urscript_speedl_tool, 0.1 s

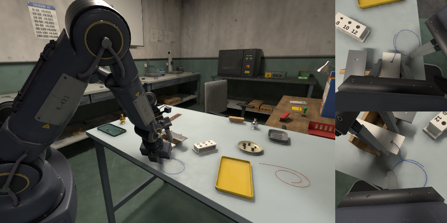R -36 409 588, 13 87 48, 96 0 -27, 0. L -10 382 671, 35 87 -36, -71 -1 -71, 50. Base. Camera 425, -1 31 95, 100 2 0

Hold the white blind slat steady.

speedl(in_tool([0.025, 0.000, -0.044, 0.00, 0.00, 0.00]), a=5) # right
rq_move(254) # right
speedl(in_tool([0.000, 0.000, 0.000, 0.00, 0.00, 0.00]), a=5) # left
rq_move(151) # left
set_base([0.000, 0.000, 0.00])
